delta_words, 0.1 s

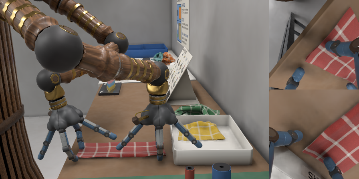R 67 498 1016, 0 100 0, 2 0 100, 70, tips 0 -45 179, 144 0 160, 0 44 179, -143 0 160. L -230 498 1034, 27 96 -1, 9 -2 100, 70, tips 0 45 179, 146 0 158, 0 -45 179, -146 0 157. Base. Camera 522, -1 26 97, 100 4 0

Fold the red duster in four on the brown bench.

R near 3 open 1t500500500i502500498m500501500r496500497 L near 3 close 1t500500500i500500500m500500500r500500500 B500500500
